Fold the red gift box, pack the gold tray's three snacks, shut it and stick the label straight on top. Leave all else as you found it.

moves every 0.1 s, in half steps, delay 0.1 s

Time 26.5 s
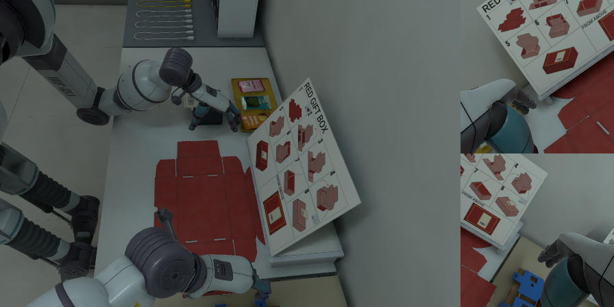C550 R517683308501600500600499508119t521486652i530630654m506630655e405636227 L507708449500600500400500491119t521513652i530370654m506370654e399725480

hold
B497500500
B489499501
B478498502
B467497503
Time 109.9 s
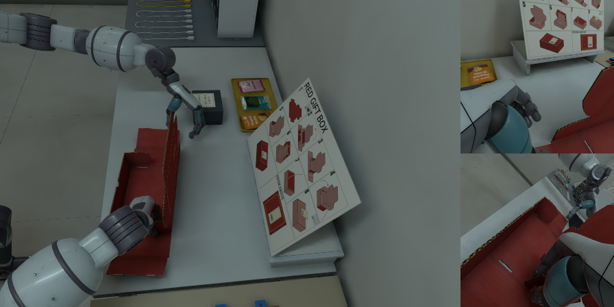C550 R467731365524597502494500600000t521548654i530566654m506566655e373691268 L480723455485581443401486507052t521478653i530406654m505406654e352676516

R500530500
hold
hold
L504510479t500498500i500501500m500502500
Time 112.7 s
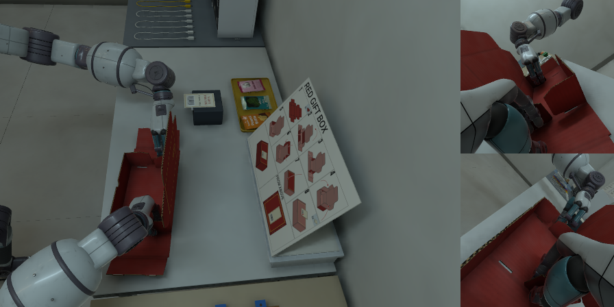C550 R466731365525597503494499600000t521547654i530565653m506565655e373692268 L465729435512596475491526596025t521465653i530418655m505420654e356684507

L502506432537516491500e545474485
L512506433525508491500i499501500
L523502444513502493500
L522502463504500496500m501499500
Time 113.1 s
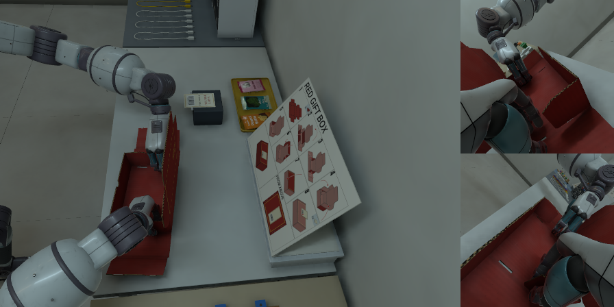C550 R466731365525597503494499600000t521547654i530565654m506565655e373692268 L468730422517598493499507600025t521465653i530419655m506420654e364681502

L514498486
L493478519496500504500
L474454547492500509500m500499500
L470436557492500514500
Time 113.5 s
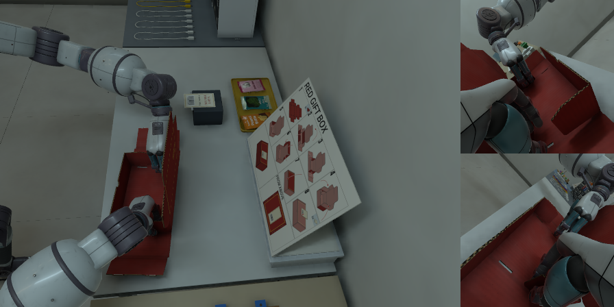C550 R467731365525597503494499600000t521547654i530565654m506565655e373692268 L467726423515598492499508600025t521465653i529419655m507419654e365680502

L474430556490500519500
L477436561488500519500m499500500
L476452571485502519500
L472472584480502512500e463488542
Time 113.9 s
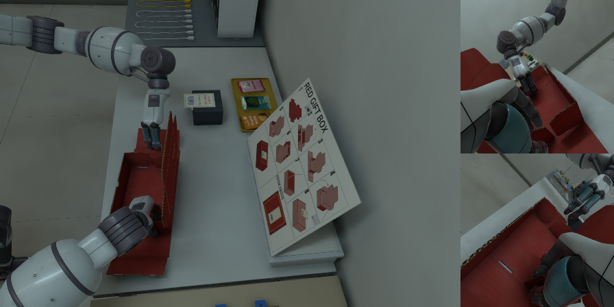C550 R466731365525597503494499600000t521547654i530565654m506565655e373692268 L459711437503598482498518598025t521465653i529419655m506419654e359674512

L468492591476500505500e446498545
L465502594473500502500e438506541
L468506588475500503500e444506532
L483506555484500502500
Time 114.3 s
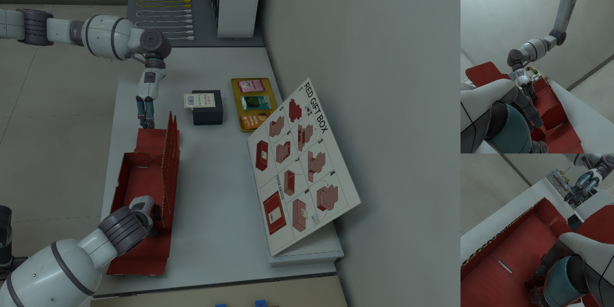C550 R466731365525597503494499600000t521547654i530565653m506565655e373692268 L451709456502594465498535594025t521465653i529419655m505419654e346674521

L496504518
hold
L504504499500500503500
hold
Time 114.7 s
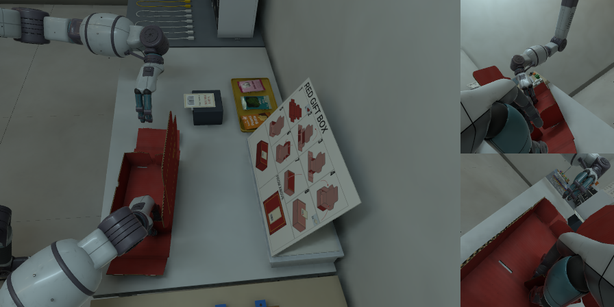C550 R466731365525597503494499600000t521547654i530565654m506565655e373692268 L450709458501593463498537593025t521465653i529419655m505419654e345675522

L504506501t500502500i500498500m500498500
L510520504497500500500t500506500i500494500m500495500
L517536508494500500500t501509500i500491500m500492500
L520544508492500500500t501511500i500490500m500490500
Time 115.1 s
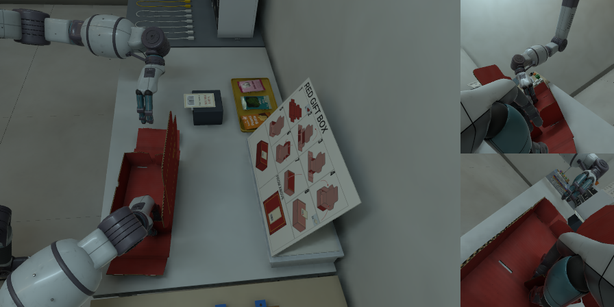C550 R466731365525597503494499600000t521547654i530565653m506565655e373692268 L451712459501592461498539592032t521468653i529416655m505415654e345675521

L519544507493500502500t500509500i500492500m500492500
L514546500496500501500t500505500
L511546494497500500500
L507546487
